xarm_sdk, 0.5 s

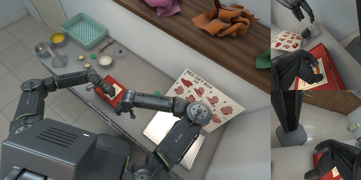R 336 -68 191, 16 -39 -91, -34 84 -42, 70, tips 12 -2 104, 20 80 105, 5 81 105, -8 34 56, -18 33 50. L 445 94 90, 0 -1 -100, 13 99 -1, 29, tips 13 -19 104, 18 -60 105, 3 -60 105, -10 -60 102, -23 -63 92. Base. Camera 146 -116 967, 41 4 -91, 28 -96 8
right.set_servo_cartesian([335.9, -67.5, 191.1, -155.3, 0.1, -157.8])
right.set_gripper_position(741)
right.move_thumb(12.3, -2.4, 104.0)
right.move_index(20.0, 80.4, 105.3)
right.move_middle(5.2, 80.7, 105.2)
right.move_ring(-8.0, 33.8, 55.7)
right.move_little(-17.6, 32.6, 50.0)
left.set_servo_cartesian([444.7, 94.0, 90.4, -179.7, 0.2, 172.3])
left.set_gripper_position(305)
left.move_thumb(12.7, -18.5, 104.2)
left.move_index(17.9, -59.8, 105.4)
left.move_middle(3.4, -60.3, 105.1)
left.move_ring(-10.2, -60.4, 102.2)
left.move_little(-23.1, -62.7, 91.8)
base.move(0.0, 0.0, 0.0)

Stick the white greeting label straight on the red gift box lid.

right.set_servo_cartesian([336.1, -67.5, 191.2, -155.3, 0.1, -157.8])
right.set_gripper_position(739)
right.move_thumb(12.4, -2.2, 104.1)
right.move_index(20.0, 80.5, 105.2)
right.move_middle(5.1, 80.6, 104.8)
right.move_ring(-8.0, 33.9, 54.8)
right.move_little(-17.4, 32.6, 50.1)
left.set_servo_cartesian([480.3, 162.7, 149.7, -180.1, 0.2, 176.4])
left.set_gripper_position(738)
left.move_thumb(12.6, 2.3, 104.3)
left.move_index(17.9, -81.2, 104.9)
left.move_middle(3.4, -79.9, 105.1)
left.move_ring(-10.2, -81.6, 102.3)
left.move_little(-23.3, -80.9, 89.5)
base.move(0.0, 0.3, 0.0)
